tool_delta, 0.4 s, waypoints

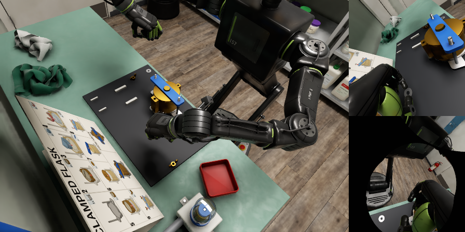R -66 543 731, 1 100 1, 100 -1 -8, 19, tips 16 23 106, 17 70 108, 7 44 74, -10 40 66, -22 39 60. L 2 641 367, -2 100 2, 83 3 -56, 8, tips 18 -30 107, 18 -61 109, 7 -45 63, -10 -42 56, -22 -42 51. Base. Camera 1618, 6 82 57, 100 -7 0

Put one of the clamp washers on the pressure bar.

R500500500t500500500i499500500m500500500l500500500 L592480462500502526492t499495496i501507497m500500500r500500500l501501501 B500500500
